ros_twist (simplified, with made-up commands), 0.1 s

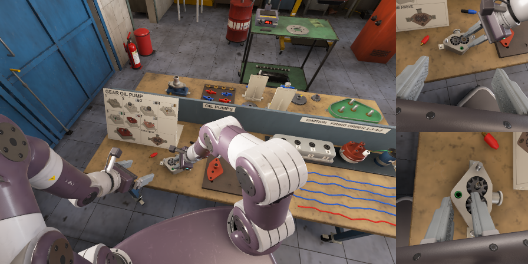R 444 -48 98, 31 46 -83, 94 -29 19, 28. L 357 95 284, 45 -51 -73, -75 -66 -1, 94. Base. Camera 12 -22 900, 58 -18 -79, -30 -95 0

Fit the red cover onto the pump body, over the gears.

right_twist: {linear: {x: -0.050, y: -0.136, z: -0.007}, angular: {x: -0.70, y: -0.17, z: 0.95}}
right_gripper: {position: 0.028}
left_twist: {linear: {x: 0.005, y: 0.000, z: -0.002}, angular: {x: 0.00, y: 0.00, z: 0.00}}
left_gripper: {position: 0.094}
cmd_vel: {linear: {x: 0.000, y: 0.000}, angular: {z: 0.00}}
